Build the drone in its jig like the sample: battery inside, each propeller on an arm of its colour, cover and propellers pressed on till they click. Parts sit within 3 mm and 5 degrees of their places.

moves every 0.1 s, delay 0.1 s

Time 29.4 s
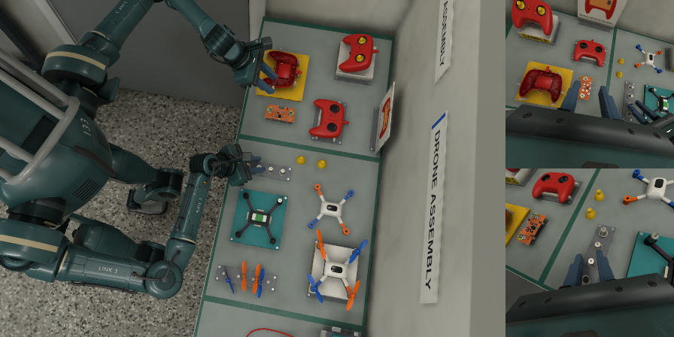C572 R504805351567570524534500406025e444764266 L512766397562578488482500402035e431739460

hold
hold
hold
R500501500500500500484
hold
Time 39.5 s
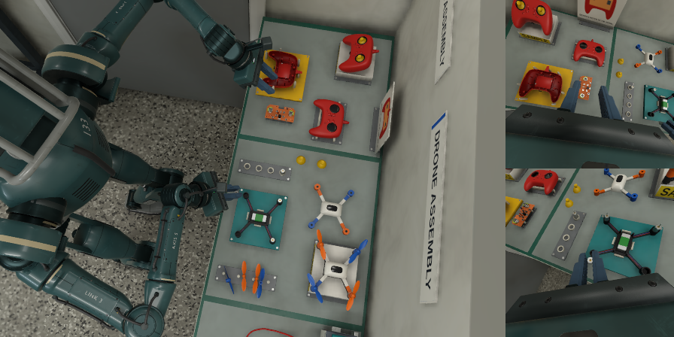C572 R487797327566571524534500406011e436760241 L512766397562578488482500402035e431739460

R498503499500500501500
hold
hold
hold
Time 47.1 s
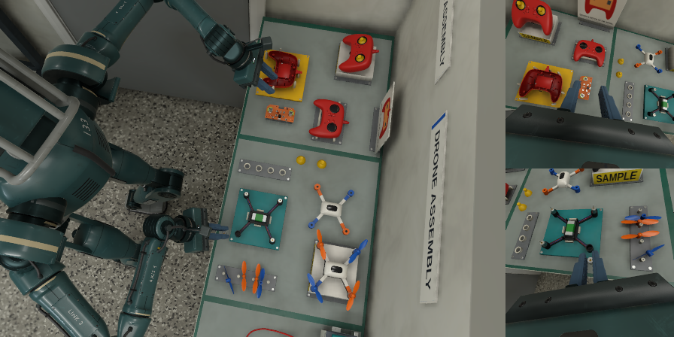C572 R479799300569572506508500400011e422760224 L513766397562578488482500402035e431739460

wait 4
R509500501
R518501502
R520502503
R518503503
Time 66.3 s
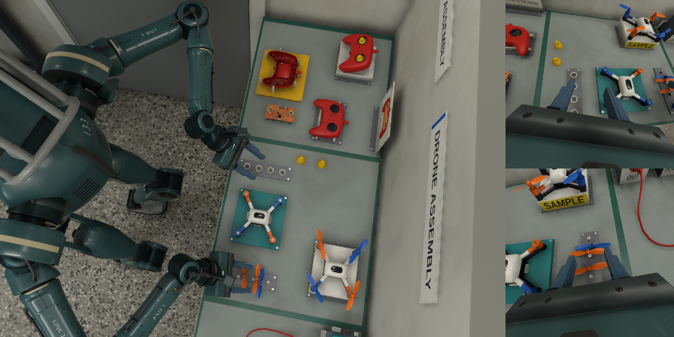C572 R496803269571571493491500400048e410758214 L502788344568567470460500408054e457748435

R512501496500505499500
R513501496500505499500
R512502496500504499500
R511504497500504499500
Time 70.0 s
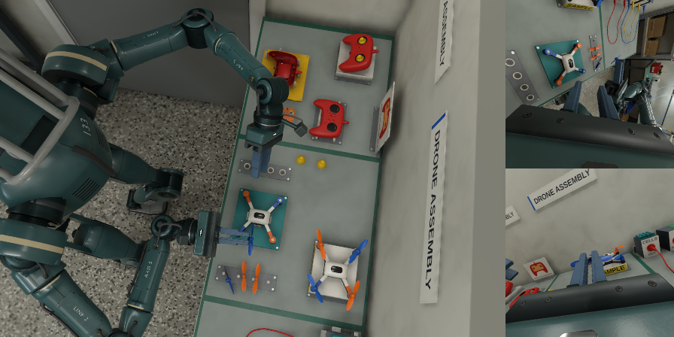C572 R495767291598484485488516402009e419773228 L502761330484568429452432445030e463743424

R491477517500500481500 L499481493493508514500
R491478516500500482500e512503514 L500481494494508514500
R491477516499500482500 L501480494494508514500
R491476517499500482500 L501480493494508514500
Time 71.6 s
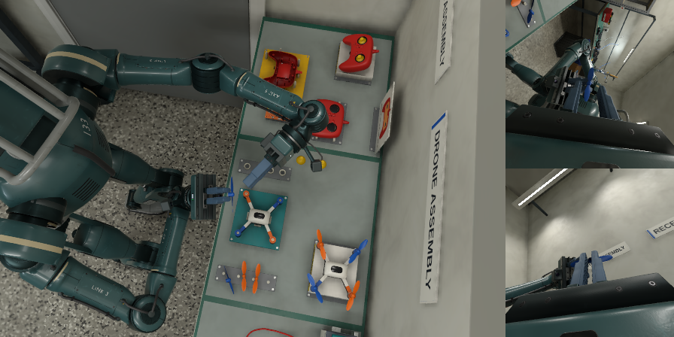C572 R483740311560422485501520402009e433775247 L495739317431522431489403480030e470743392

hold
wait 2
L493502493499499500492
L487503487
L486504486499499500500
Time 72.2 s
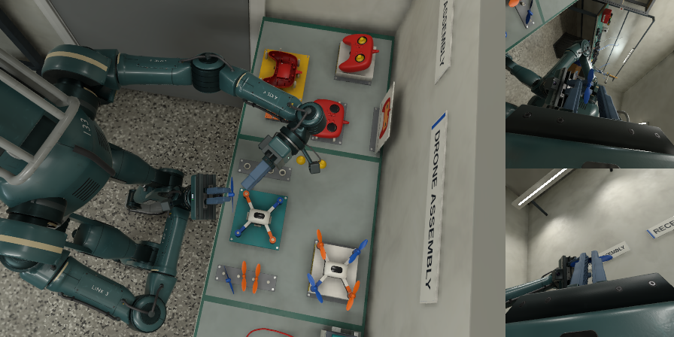C572 R484740311560422485501520402009e433775247 L493740315431521431489403480025e470744393

L487503488
L487503492500499500500
L490502496
L495501498
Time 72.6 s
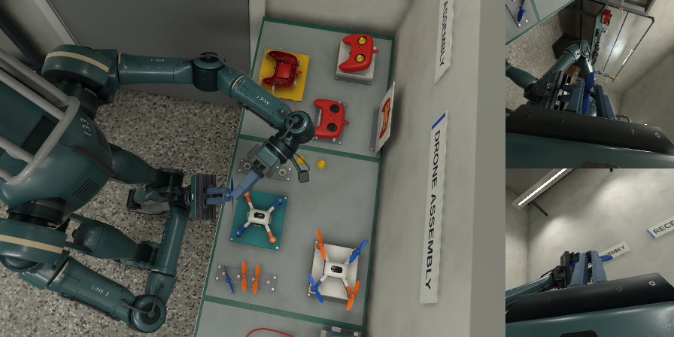C572 R484740311560422485501520402009e433775247 L487741310432521430489402481022e469748396

L498500499
hold
L500500500500500500478
hold
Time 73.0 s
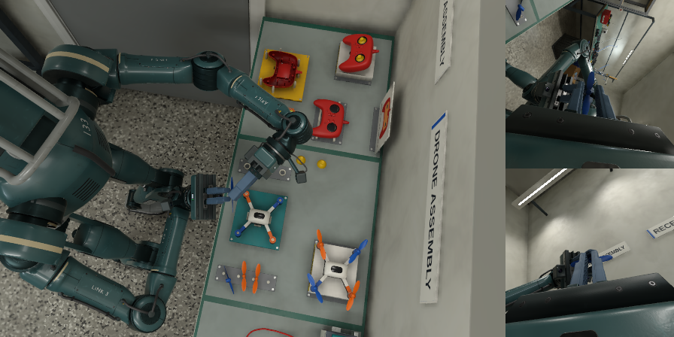C572 R484740311560422485501520402009e433775247 L486741310432521429489402481022e469749397

hold
hold
hold
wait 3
R500500501499500500518
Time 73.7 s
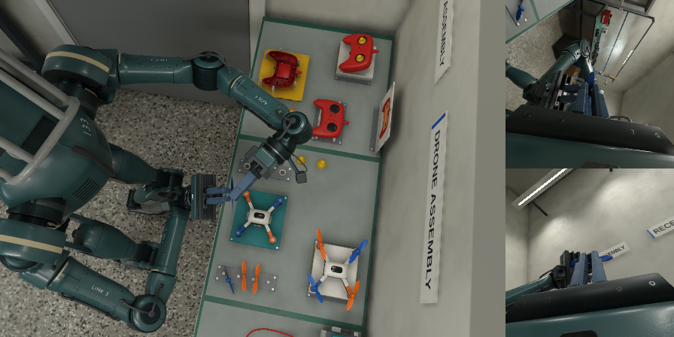C572 R484740311560422484501521402009e433775247 L487741310432521429489402481008e469749397

hold
L500500500
hold
hold
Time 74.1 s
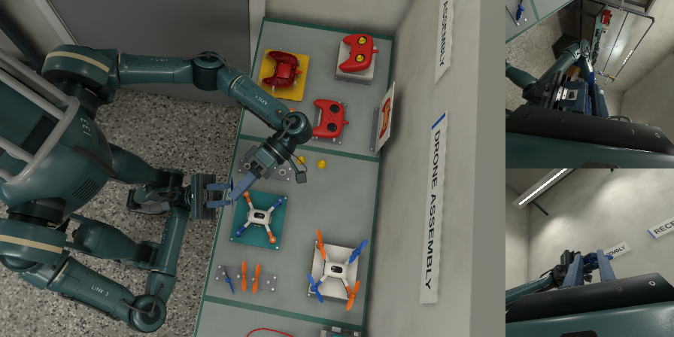C572 R484740311560422485501520402027e433775247 L487741310432521429489402481008e469749397

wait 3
R495506501
R491512502
R487517503
R485519504501500499500
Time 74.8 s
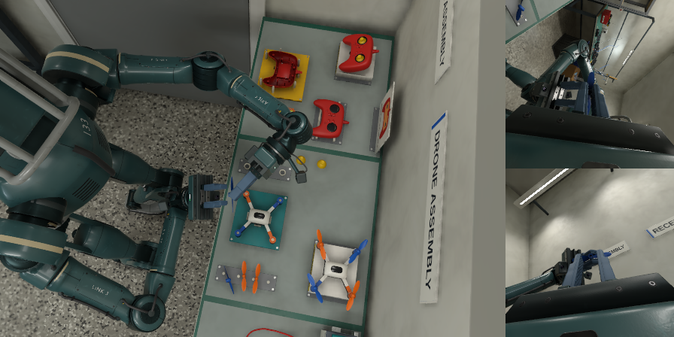C572 R481744312560422485501520402027e432777247 L487741310432521429489402481008e469749397

R487516504e490517504
R492510502e490515502
R496505500
R499502500
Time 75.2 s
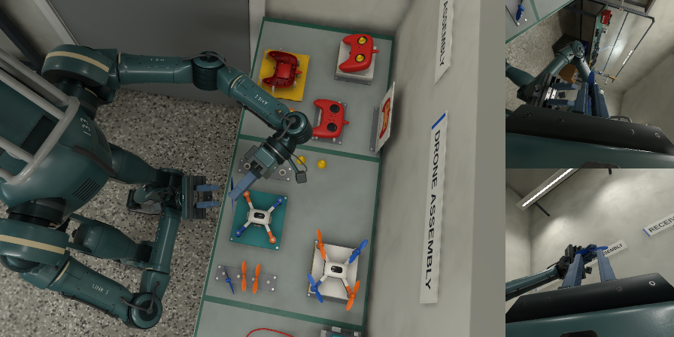C572 R476750313560421484502520402027e428783249 L487741310432521429489402481008e469749397

hold
hold
R502503498499500504500 L503505502499500497500
R505506495499499509500 L506511504499501492500
R507509491499499513500 L510517507499501488500
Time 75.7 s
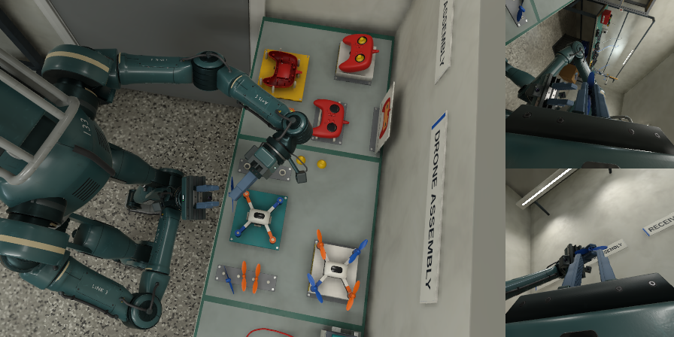C572 R476750313561423485501520402027e428784248 L487742310433522429487403481008e469749397

R509512489498499516500 L512521508499501485500
R509513489498498517500 L514524509499502483500
R509514489499498518500 L514525509499502482500
R509515488499498518500e491494483 L514524509499501482500
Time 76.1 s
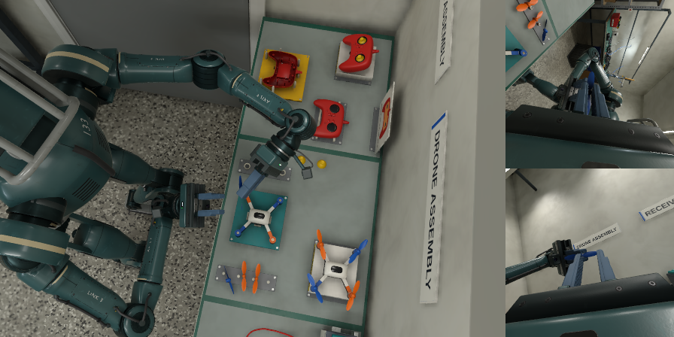C572 R480755308578438489499517401027e423784241 L492751314438536430466407483008e469748398

R508515488498498518500e492491482 L515524509499501483500
R508514488498498519500 L515524509499502483500
R508514488498498519500 L514524509499502482500
R508514489498498518500 L514523509498501482500
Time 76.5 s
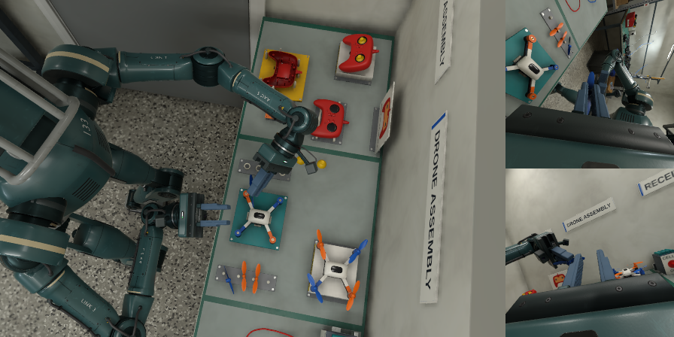C572 R484762303592463493498514401027e419781234 L499762318448550431442420485008e469749400

R507515489498498518500 L515523508498501483500
R507516488498498518500 L516523508499501483500e497503512
R507515487498499518500 L515523508499502482500e497502513
R507515488498499518500 L515523509499502482500
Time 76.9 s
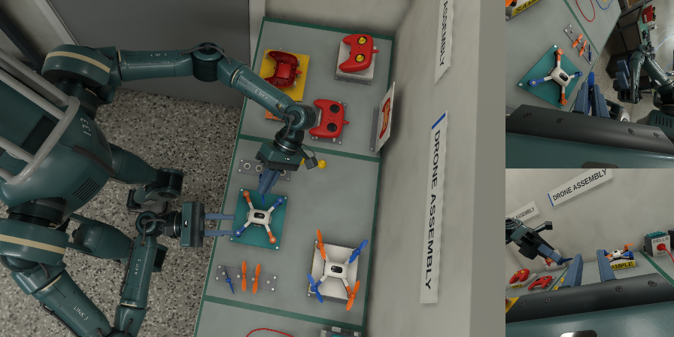C572 R487769298599489497498510401027e416776227 L505772322462562431422438488008e468751405

R506516489499498519500 L515523509498501483500
R505515488499498519500 L515522509498501483500
R505515488498498519500 L515522508499502482500
R505515488498498518500 L515522508499502482500
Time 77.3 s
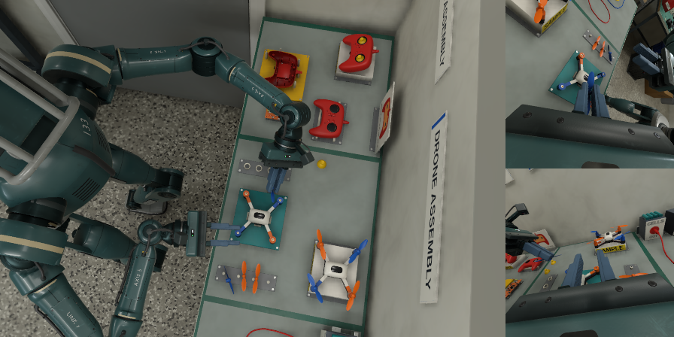C572 R490775293598518499498506400027e414769222 L512782326478569431408462491008e466754411

R505516488498498518500 L515521508498501483500
R504516488498498519500 L515520508498501484500
R504514488498498519500 L514519508499501485500
R504514488498499518500 L510514506499501489500
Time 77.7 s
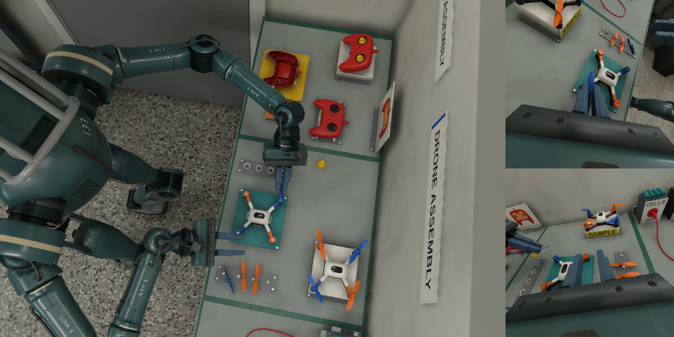C572 R492782288590544501500502400027e413762218 L519792330496571430401487493008e464758416

R503514489498499516500 L507509504499500493500
R502511491499499512500 L504504501500500496500
R501507494500499508500
R500503497500500504500
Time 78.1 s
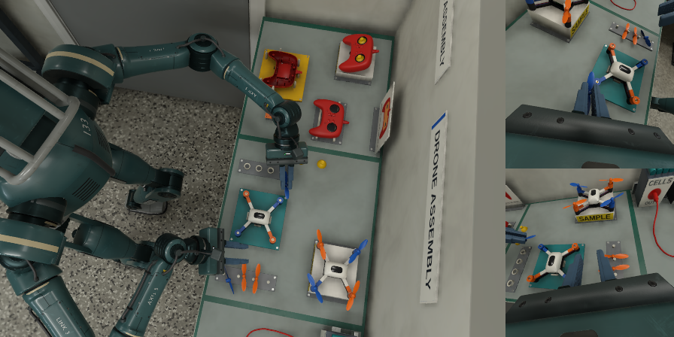C572 R493787283577564501502500400027e414757217 L522796332504571429400500494008e462761419

hold
hold
L500500500
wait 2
L497501494
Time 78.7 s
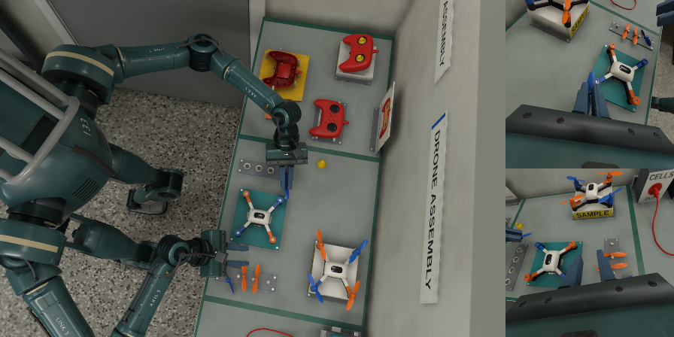C572 R493788282575566501502500400027e414757217 L522796331504571430400500494008e462761418

L493502487
L491502483
L492503483
L495505487
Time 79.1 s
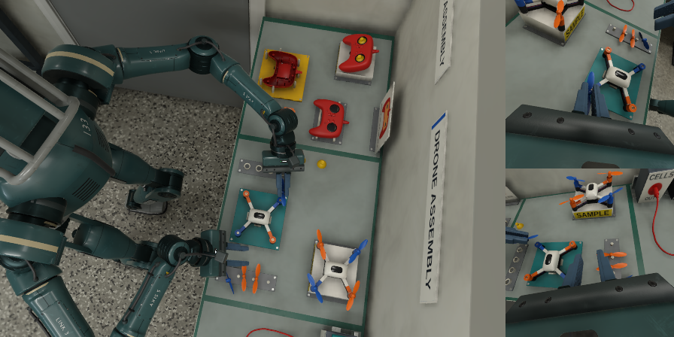C572 R493788282575566501502500400027e414757217 L519797326504571430400500494008e463761417

L496507492
L498508497
L500508500
hold
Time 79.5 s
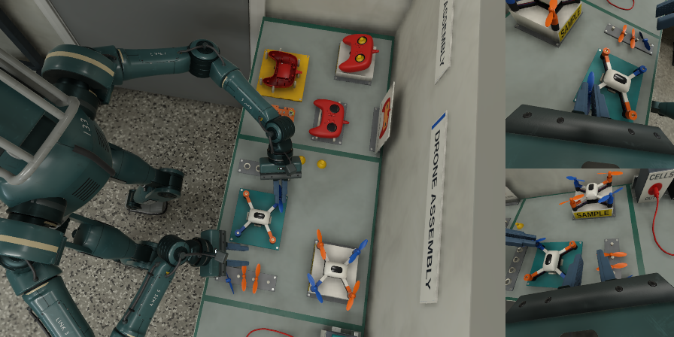C572 R493788282575566501502500400027e414757217 L518800323504571430400500494008e463762415

L500501500
L500500500
hold
hold
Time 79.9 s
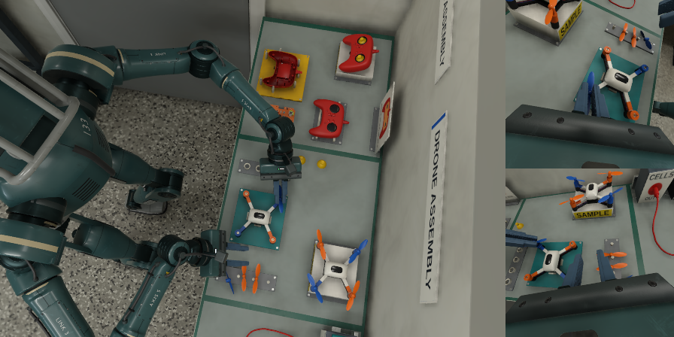C572 R493788282575566501502500400027e414757217 L518801323504571430400500494008e463763415

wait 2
L500503500
L500506500
L500507500
L500509500
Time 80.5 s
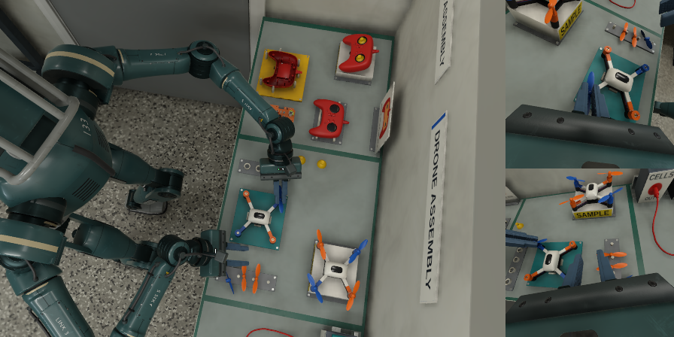C572 R493788282575566501502500400027e414757217 L518801323504571429400500494008e463763415

L500510500
hold
R501501500
L499508501501500501500
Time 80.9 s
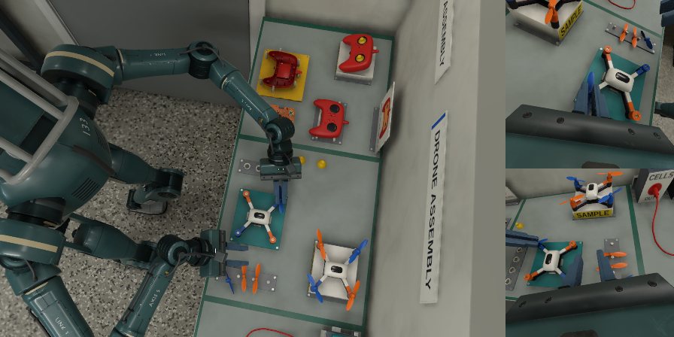C572 R493788282575566501502500400027e414757217 L518802323504570429400500494008e463764414

L499505501
L499501501
L500498500
L500495500
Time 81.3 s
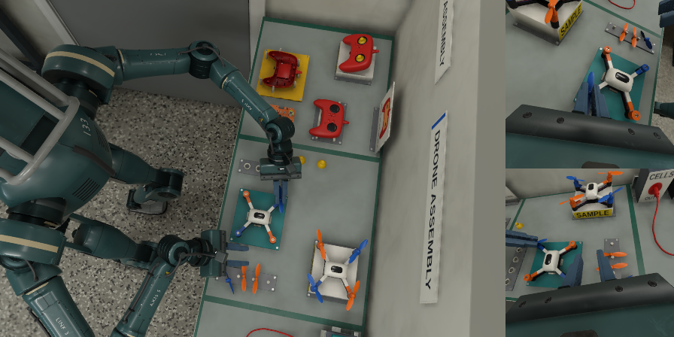C572 R493788282575566501502500400027e414757217 L518802323504570429400500494008e463764415

hold
hold
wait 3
L500502500
L500503500500500500518
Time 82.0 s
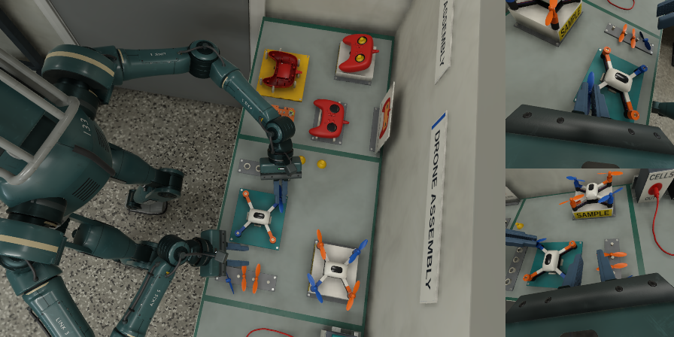C572 R493788282575566501502500400027e415757217 L518800323504571429400500494008e463763415

L500503500
L500501500
hold
hold
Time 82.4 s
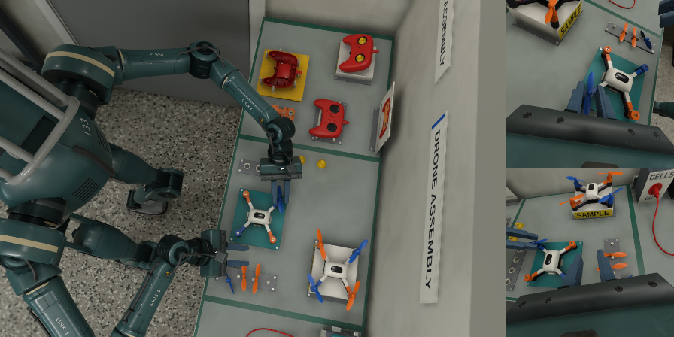C572 R493788282575566501502500400027e415757217 L518801323504571429400500494026e463763414

hold
R496508494500500502540 L500491502500499500500
R492517487500500503540 L500483505499497500500
R489525482500500504540 L501481514498492499500
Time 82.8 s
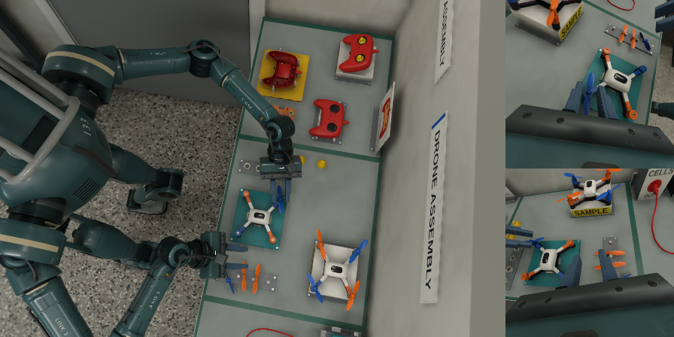C572 R492791281573568501502500400037e414757216 L518799323505570429400500493026e463763415

R487529479500501504540 L501483522498487499500
R489525482500501503540 L501485525498485500500
R493517487500501502539 L501486523498486500500
R496509493 L501489518498489499500
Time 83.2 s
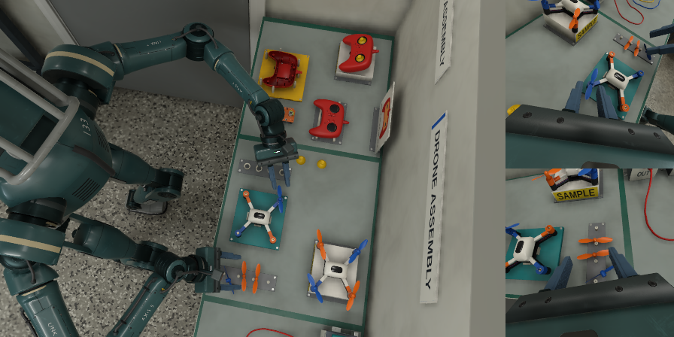C572 R488801273570571501501500400073e405759212 L518791333519568429403500474026e459760426

R499503498500500501500 L500493513499493500500
R500500500 L500497507499497500500
hold
L500500500500500500500
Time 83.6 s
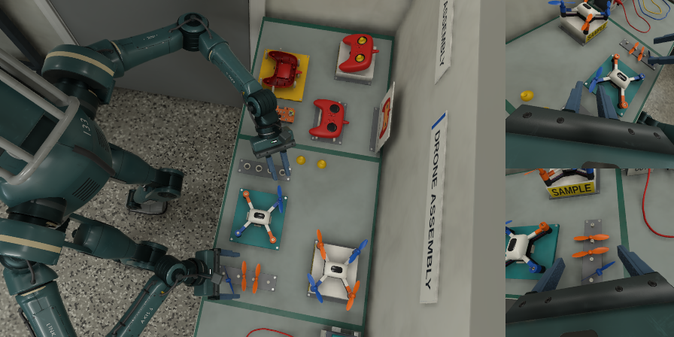C572 R487803271569572500501500400098e404759212 L518788337526566430406500465026e456758433

hold
hold
hold
R506503501
R511507501500501500500
